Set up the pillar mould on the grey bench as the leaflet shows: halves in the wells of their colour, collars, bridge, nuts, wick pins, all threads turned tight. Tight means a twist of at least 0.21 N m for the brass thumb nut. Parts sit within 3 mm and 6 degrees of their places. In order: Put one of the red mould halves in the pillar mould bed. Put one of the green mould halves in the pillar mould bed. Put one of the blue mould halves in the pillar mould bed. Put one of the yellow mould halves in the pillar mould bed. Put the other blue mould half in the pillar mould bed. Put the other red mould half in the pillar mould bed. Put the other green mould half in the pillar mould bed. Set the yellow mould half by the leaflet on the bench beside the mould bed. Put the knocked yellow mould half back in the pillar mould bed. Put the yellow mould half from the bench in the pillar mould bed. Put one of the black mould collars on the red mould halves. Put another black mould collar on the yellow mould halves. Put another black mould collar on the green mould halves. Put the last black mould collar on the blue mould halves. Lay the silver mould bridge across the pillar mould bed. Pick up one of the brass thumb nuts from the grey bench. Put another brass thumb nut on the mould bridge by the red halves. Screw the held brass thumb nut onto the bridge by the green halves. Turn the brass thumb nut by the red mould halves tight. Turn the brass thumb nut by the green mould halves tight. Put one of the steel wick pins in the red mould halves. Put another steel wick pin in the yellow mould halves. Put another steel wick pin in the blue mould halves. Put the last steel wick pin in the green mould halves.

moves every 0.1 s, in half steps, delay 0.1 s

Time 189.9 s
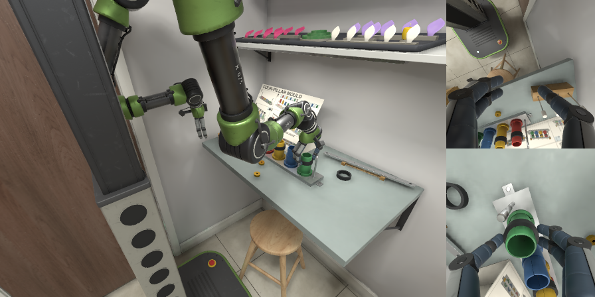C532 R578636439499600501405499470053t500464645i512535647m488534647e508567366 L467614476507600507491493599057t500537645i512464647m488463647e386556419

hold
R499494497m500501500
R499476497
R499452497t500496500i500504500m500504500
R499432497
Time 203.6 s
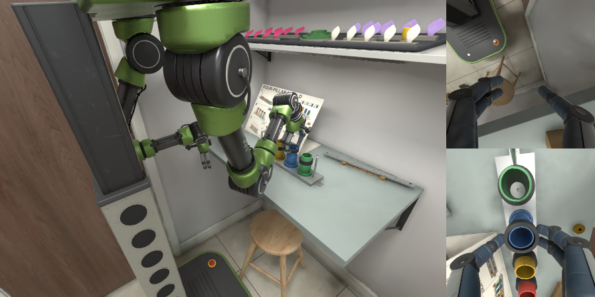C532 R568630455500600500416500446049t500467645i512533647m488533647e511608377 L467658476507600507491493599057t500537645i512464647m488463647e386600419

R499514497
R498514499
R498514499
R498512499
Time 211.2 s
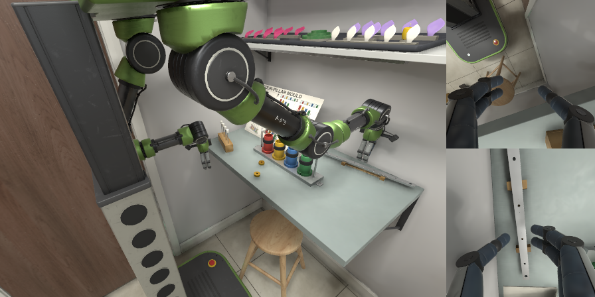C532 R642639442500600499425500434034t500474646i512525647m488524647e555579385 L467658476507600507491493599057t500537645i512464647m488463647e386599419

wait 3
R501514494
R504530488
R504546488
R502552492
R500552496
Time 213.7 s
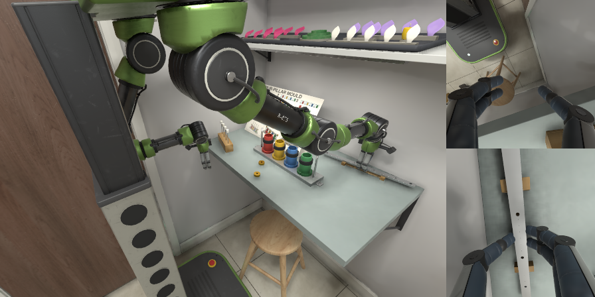C532 R643651440500600499425500434014t500484645i512515646m488515646e557577385 L467658476507600507491493599057t500537645i512464647m488463647e386599419

R498462499
R496462498t500524488i500481491
R496472498
hold
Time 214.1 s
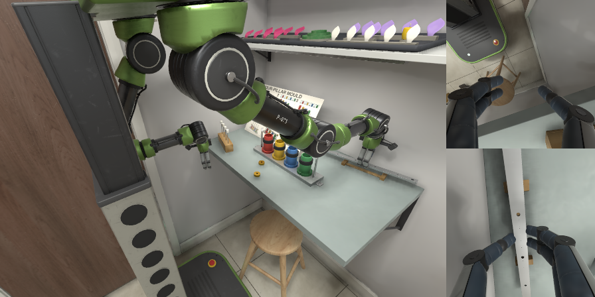C532 R643646441500600500425500434014t500484644i512515646m488515647e556579385 L467658476507600507491493599057t500537645i512464647m488463647e386599419

hold
hold
hold
R493472492496492495500
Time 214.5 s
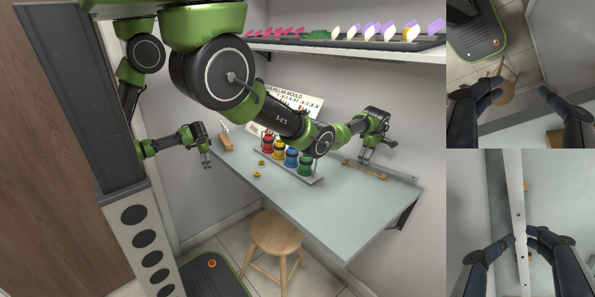C532 R643645441500600499425500434014t500484644i512515646m488515647e556579385 L467658476507600507491493599057t500537645i512464647m488463647e386599419

R484446483490480488500
R470426466478462477500
R457420453467446467500
R448420444460434461500
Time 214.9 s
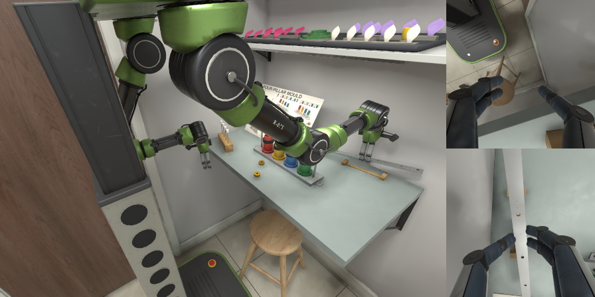C532 R640636436511599491437500422014t500484644i512515646m488515647e549587382 L467658476507600507491493599057t500537645i512464647m488463647e386599419

R441424440454426458500
R437430440452422459500
R431438442448420462500
R420450447445420462500
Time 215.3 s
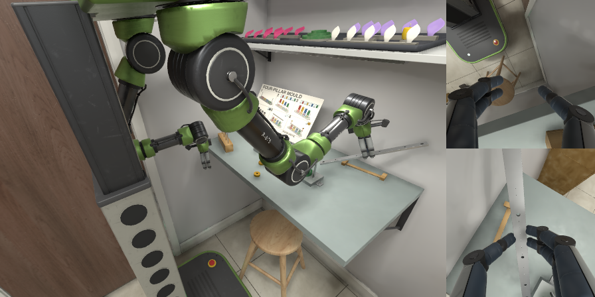C532 R631624427540589478473489404014t500484644i512515646m488515647e536599376 L467658476507600507491493599057t500537645i512464647m488463647e386599419

R408460452445422462500
R401472457450426462500
R400480462453432464500
R415486469462446469500
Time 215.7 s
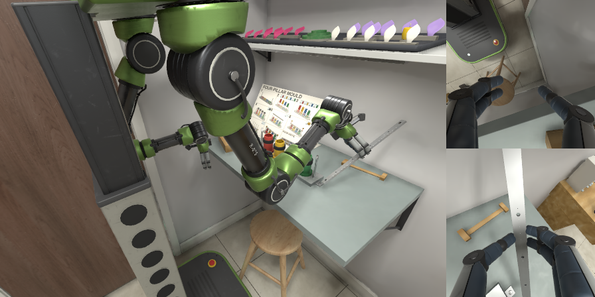C532 R617618419567571478508464407014t500484644i512515646m488515647e519608367 L467658476507600507491493599057t500537645i512464647m488463647e386600419

R433492476470460475500
R458494485481476485500
hold
hold
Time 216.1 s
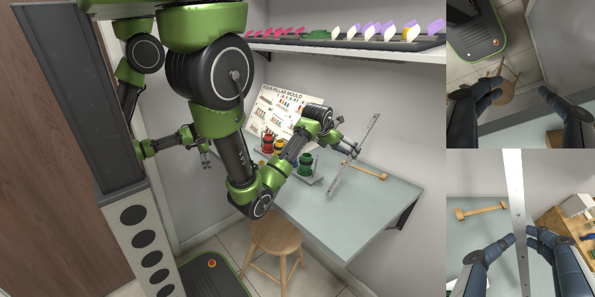C532 R610617417577561482519451415014t500484644i512515646m488515647e511612362 L467658476507600507491493599057t500537645i512464647m488463647e386600419

R496498498498498499500
hold
hold
B499500500
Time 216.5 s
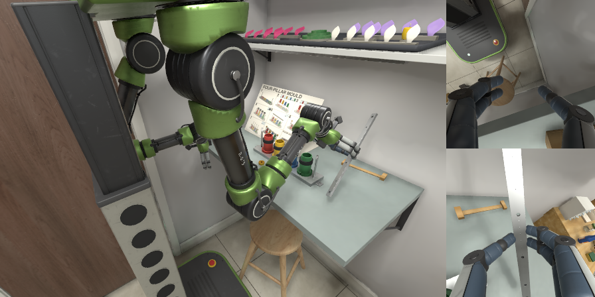C532 R609617417578560482520450416014t500484644i512515646m488515647e510612361 L467658476507600507491493599057t500537645i512464647m488463647e386600419

B492500500
B478500501
B462500501
B451500502
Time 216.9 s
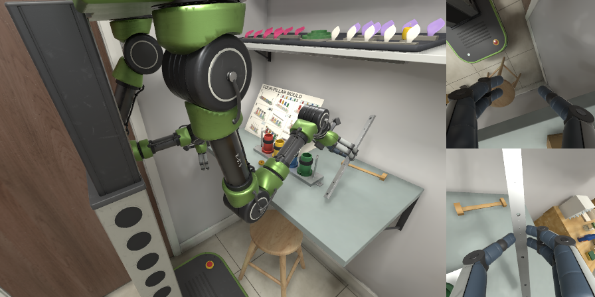C532 R603618413578560482520450416014t500484644i512515646m488515647e502612356 L461658472506600507491494599057t500537645i512464647m488463647e378599414

B444500502
B443500502
B449500501
B459500501
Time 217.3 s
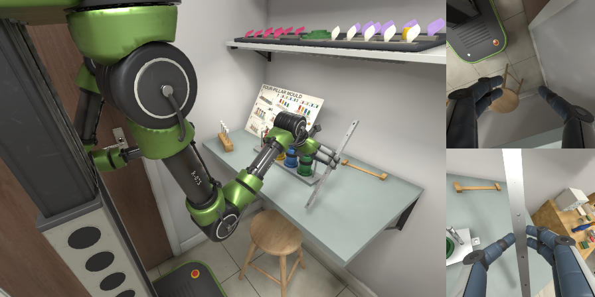C532 R582616401578560483520450416014t500484644i512515646m488515647e487612347 L440657459507599508490493599057t500537645i512464647m488463647e362599404

B472500501
B488500501
hold
Rt500523489i500480491m500478490
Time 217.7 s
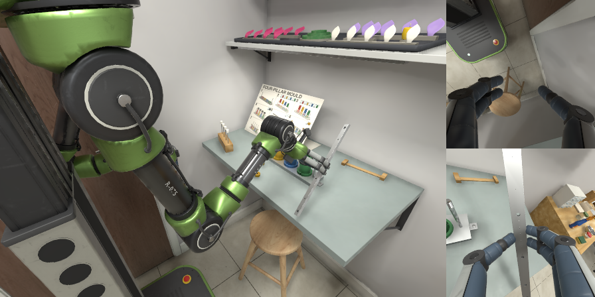C532 R575617397578560483520450416014t500484644i512515646m488515647e476612341 L432657454507599508490493599057t500537645i512464647m488463647e352600397

hold
hold
hold
hold
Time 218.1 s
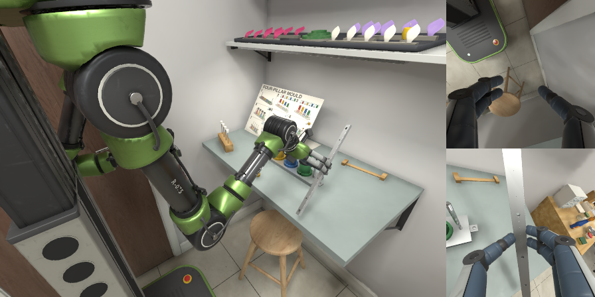C532 R576617397578560483520450416014t500484644i512515646m488515647e477612341 L433658455506600507490493599057t500537645i512464647m488463647e353600397

hold
hold
hold
hold
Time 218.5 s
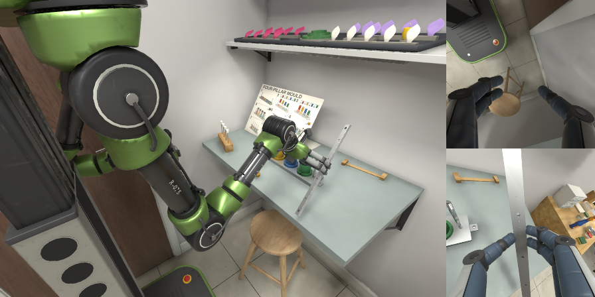C532 R576617397578560483520450416014t500484644i512515646m488515647e476612341 L433658455507600507490493599057t500537645i512464647m488463647e352600397

hold
hold
R497484501496494498500
R497470505492486498500
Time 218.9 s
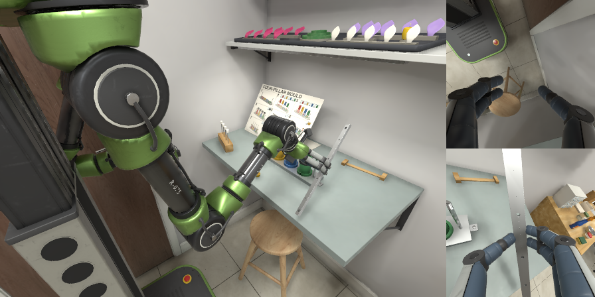C532 R575617397578560483520450416014t500484644i512515646m488515647e476612341 L433658455507599508490493599057t500537645i512464647m488463647e352600397

R495466513484472496500
R493472519478462495500
R491482522474454493500
R490488524471448491500
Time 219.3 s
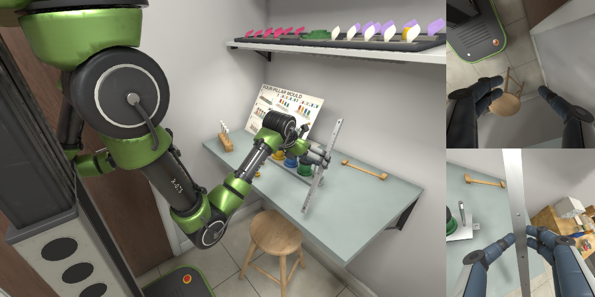C532 R575612400582557492534441427014t500484644i512515646m488515647e478612342 L433658455507600507490493599057t500537645i512464647m488463647e352600397

R492492525471446491500
R492496525469446491500
R492498528469446491500
R491498527469446491500
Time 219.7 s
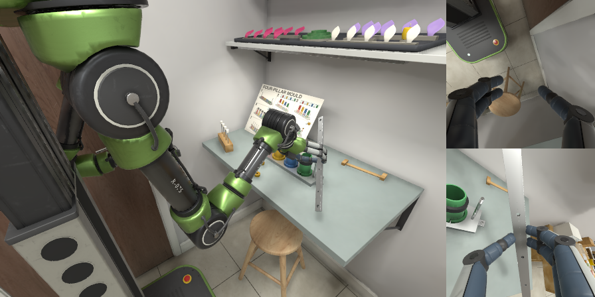C532 R574612405585552508549428451014t500484644i512515646m488515647e478612342 L433658455507600507490493599057t500537645i512464647m488463647e352600397

R491498527469444491500
R492498528469444491500
R492498528470444489500
R492498528470446489500
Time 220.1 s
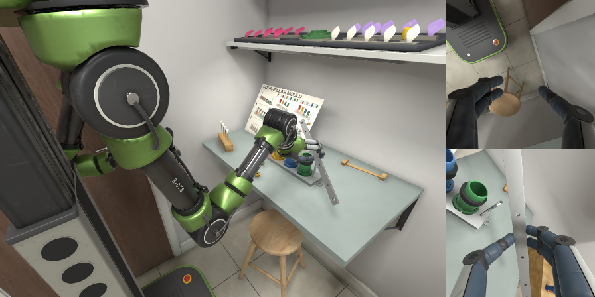C532 R573612409583550523555420476014t500484644i512515646m488515647e479611343 L433658455507600507490493599057t500537645i512464647m488463647e352600397

R492500525470446489500
R493500526470446489500
R493500526470444489500
R492498528471444487500
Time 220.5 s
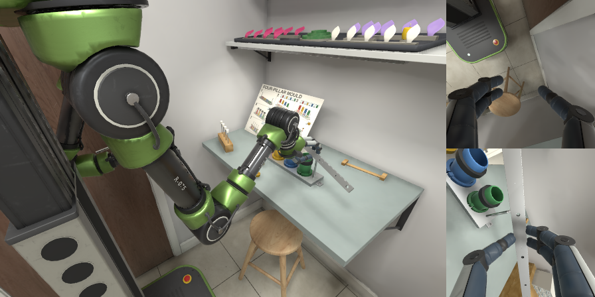C532 R572612414577550539552415507014t500484644i512515646m488515647e480611344 L433658455507600507490493599057t500537645i512464647m488463647e352600397

R492498528471444487500i500479490
R492498528471446487500
R494498529471446487500
R494498529471444487500
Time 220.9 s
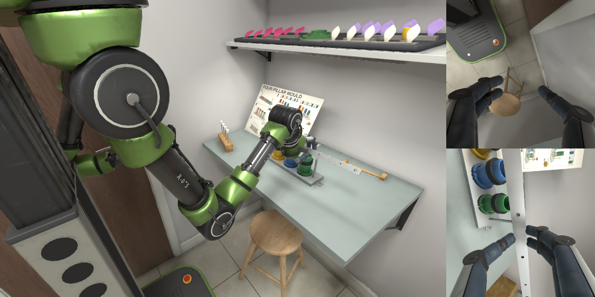C532 R571612420565553554537415538014t500484645i512515646m488515647e484609347 L433658455507600507490493599057t500537645i512464647m488463647e352600397

R494498529471444487500
R494498529471444487500
R494496529472444485500
R494498529473444486500
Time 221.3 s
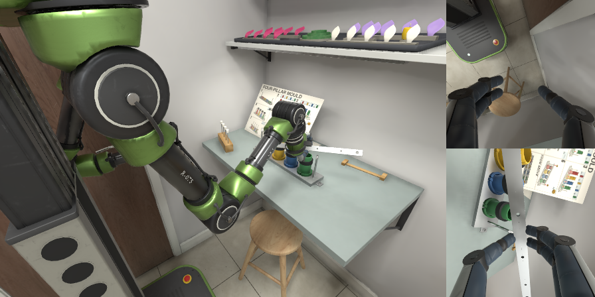C532 R570612425550559563516422560014t500484645i512515646m488515647e487607350 L433658455507600507490493599057t500537645i512464647m488463647e352600397

R494498529473444486500
R494498529473444486500
R493496530472444485500
R493498530473444483500
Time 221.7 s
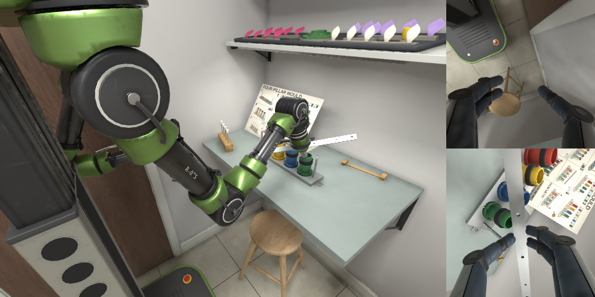C532 R569612429536564568492430571014t500484645i512515646m488515647e490605353 L433658455507600507490493599057t500537645i512464647m488463647e352600397

R495496531474444484500
R494498529476448485500
R497496519483462489500
R497498510
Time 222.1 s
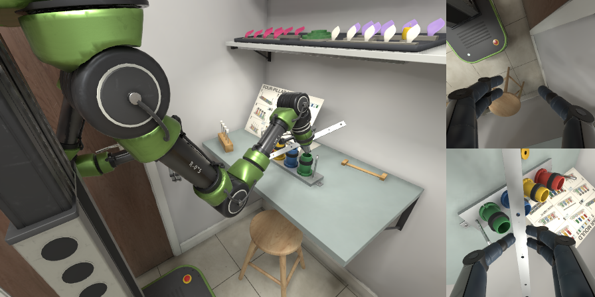C532 R568612434522571567465442574014t500484645i512515646m488515647e493603357 L433658455507600507490493599057t500537645i512464647m488463647e352600397

hold
R498498499498498499500
hold
hold
R497498510491482495500
